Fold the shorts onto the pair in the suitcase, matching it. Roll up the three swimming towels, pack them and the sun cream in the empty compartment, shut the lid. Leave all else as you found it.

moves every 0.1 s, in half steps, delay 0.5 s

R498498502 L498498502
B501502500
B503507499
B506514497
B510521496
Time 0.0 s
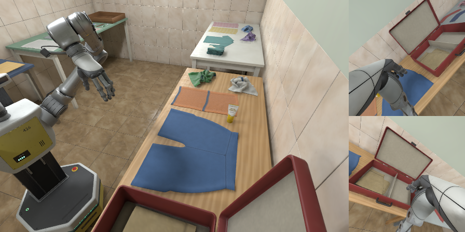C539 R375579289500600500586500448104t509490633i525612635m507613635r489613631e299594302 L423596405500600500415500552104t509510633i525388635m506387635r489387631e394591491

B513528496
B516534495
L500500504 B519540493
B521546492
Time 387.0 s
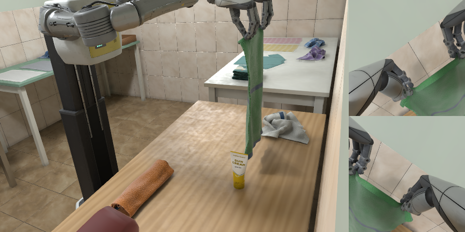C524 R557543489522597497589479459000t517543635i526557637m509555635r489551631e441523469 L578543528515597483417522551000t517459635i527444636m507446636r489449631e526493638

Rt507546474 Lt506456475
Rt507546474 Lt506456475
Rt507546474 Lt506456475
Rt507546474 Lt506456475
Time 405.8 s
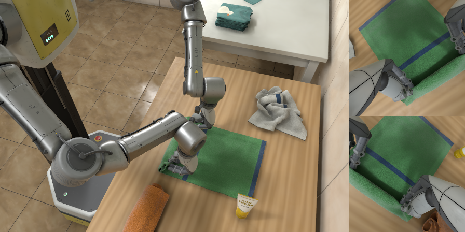C552 R492740383432568526564573476000t517541634i526554636m504553634r489551632e436654336 L510740427432568526436427525000t517459634i526446636m510442637r489449632e503631487

R500496500t500509495i498502498m502508500r500515501 L500496502500500498500t500491495i498497499m498498497r500488501
R500494500499500496500t499492500i500514500m502514501r500517500 L500494502498500496500t498509499i498487499m498488499r500484501
R500492500497500494500t498488500i500517500m502517501r500511499 L500492500498500496500t498512500i498483500m499488499r500489500
R500492500498500496500t498486501i500514499m501514501r500508499 L500492500498500496500t497515501i498486499m498489500r500491499e501492494
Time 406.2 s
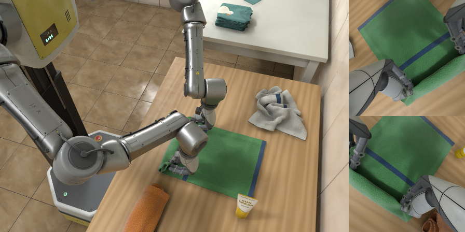C552 R493740383432568526564573476000t517541634i526554636m504553634r489551632e436654336 L510740427432568527436427525000t517459635i526445636m510442637r489449632e503631487

R502492500498500496500t499493501i500506500m500505501r500504500 L500492502499500496500t499507501i499494500m499496500
Rt500499501i499500500 L502494502499500496500t500501500i499500500m500500501
R500496500500500498500t500501500i500498500 L500496500m500502500
Ri500498500
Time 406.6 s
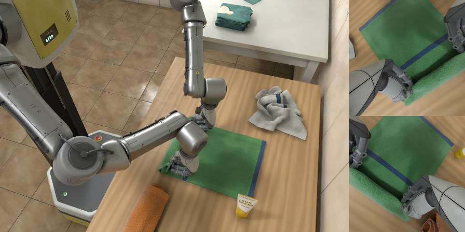C552 R493740383433569526565572476002t517542633i525560636m506560634r489564632e436654336 L511740427433569526435428525003t517458633i526440636m508438635r489438632e503631487

hold
hold
R498498502500500498500i500501500r500501500 L498498502500500498500t500501500i500499500m500499500r500499500
R500494502498500496500t499496500i500504500m500504500r500504500 L500496502497500494500t499504500i500496500m500495500r500496500
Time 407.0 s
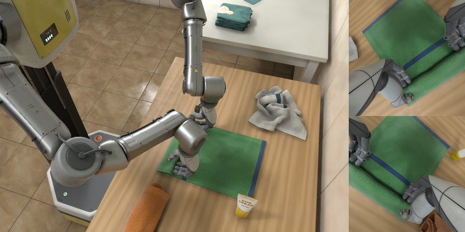C552 R494739383435571525567570474026t515529634i525572635m507572636r489571631e435653335 L511739427435571526433430526027t515471634i525428635m506428635r489429631e504628487

R502490500497500492500r500504500 L502492500497500490500r500496500
R504486499496500486500 L504486499494500487500
R506484499494500483500 L508482499492500483500
R506480497491500479500 L506478499491500479500
R504476498489500475500 L504474499491500475500
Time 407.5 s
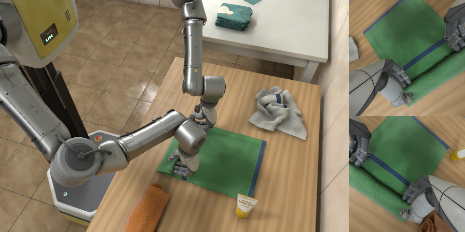C552 R494739382435572525567570475024t515530634i525571635m506571636r489571631e435653335 L511739427435572526433430526024t515470634i525429635m506430635r489429631e504628487

R502474500489500473500 L502472502489500473500
R500472500491500473500 L500472502489500473500
R500472502491500473500 L498474502489500475500
R498472502491500473500 L498474502489500475500e502500528
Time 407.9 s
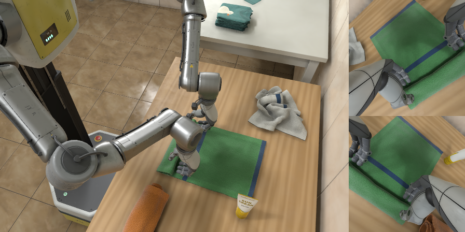C552 R496737382442579522573562472032t515527634i525574635m506575636r488575631e433653332 L513737426443579523426439529032t515473634i525425635m506425635r489425631e505624491

R498476502491500477500 L498476500491500477500e501500522
R498478500494500481500e491500491 L496478501492500481500e498504518
R496484502494500487500 L496484502494500487500
R496488502497500490500 L498488502497498490500
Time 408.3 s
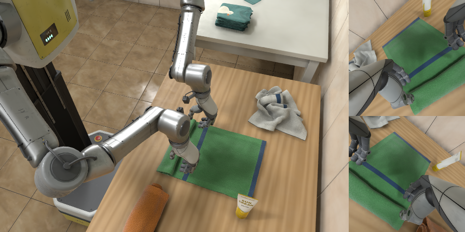C552 R497732381459590515584543468032t515527634i525574635m506575636r488575631e428652327 L515731425460590516416457533032t515473634i525425635m506425635r489425631e507620498

L498494502
hold
hold
hold
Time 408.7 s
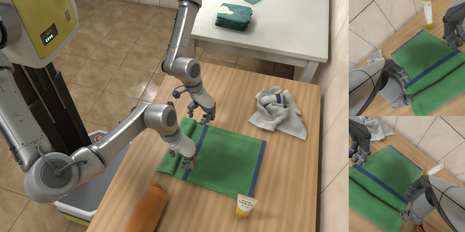C552 R498726381476597509590525466032t515527634i525574635m506575636r488575631e423653324 L516726425477597509410475536032t515473634i525425635m506425635r489425631e507620504

hold
R498496500
Re506504499 Le502504500
Re506510497 Le502506502
